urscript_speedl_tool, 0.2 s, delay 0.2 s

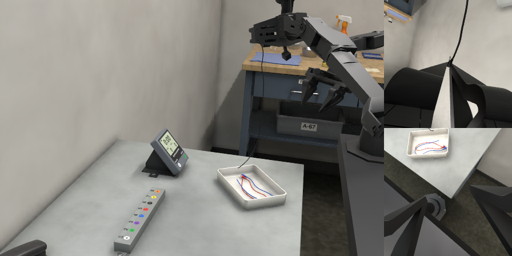R 370 409 1291, -47 82 -31, -57 -2 82, 66. L 177 193 1153, -37 26 89, -92 5 -39, 5. Camera 1440, 2 36 93, 100 -4 0

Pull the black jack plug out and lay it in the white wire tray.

speedl(in_tool([0.000, 0.000, 0.000, 0.00, 0.00, 0.00]), a=5) # right
rq_move(0) # right
speedl(in_tool([0.000, 0.000, 0.000, 0.00, 0.00, 0.00]), a=5) # left
rq_move(255) # left
